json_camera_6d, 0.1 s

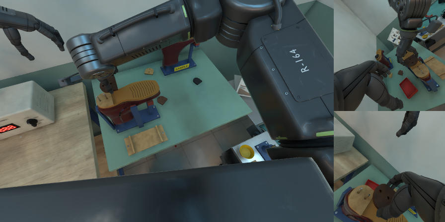R -198 -96 466, -1 48 88, -38 -81 44, 56, tips 13 4 105, 21 72 105, 5 73 105, -9 36 47, -18 35 43. L -339 -167 380, 0 49 87, -84 47 -26, 66, tips 13 0 105, 18 -79 105, 3 -79 105, -10 -79 102, -23 -79 90. Base. Head -5 61. Camera 662, 0 -49 -87
{"right": {"position": [-0.198, -0.096, 0.466], "rotation": [-0.926, 0.329, -0.185, -0.378, -0.814, 0.441], "gripper": 0.056, "thumb": [0.013, 0.004, 0.105], "index": [0.021, 0.072, 0.105], "middle": [0.005, 0.073, 0.105], "ring": [-0.009, 0.036, 0.047], "little": [-0.018, 0.035, 0.043]}, "left": {"position": [-0.339, -0.167, 0.380], "rotation": [0.536, 0.738, -0.410, -0.844, 0.467, -0.263], "gripper": 0.066, "thumb": [0.013, 0.000, 0.105], "index": [0.018, -0.079, 0.105], "middle": [0.003, -0.079, 0.105], "ring": [-0.010, -0.079, 0.102], "little": [-0.023, -0.079, 0.090]}, "base": [0.000, 0.000, 0.000], "head": [-0.095, 1.060]}

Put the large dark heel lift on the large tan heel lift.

{"right": {"position": [-0.198, -0.096, 0.466], "rotation": [-0.926, 0.329, -0.184, -0.377, -0.814, 0.441], "gripper": 0.041, "thumb": [0.014, 0.025, 0.103], "index": [0.020, 0.062, 0.105], "middle": [0.005, 0.063, 0.104], "ring": [-0.009, 0.036, 0.047], "little": [-0.018, 0.035, 0.043]}, "left": {"position": [-0.339, -0.167, 0.380], "rotation": [0.536, 0.738, -0.410, -0.844, 0.467, -0.263], "gripper": 0.067, "thumb": [0.013, 0.001, 0.105], "index": [0.018, -0.079, 0.105], "middle": [0.003, -0.079, 0.105], "ring": [-0.011, -0.079, 0.102], "little": [-0.024, -0.080, 0.090]}, "base": [0.000, 0.000, 0.000], "head": [-0.095, 1.060]}
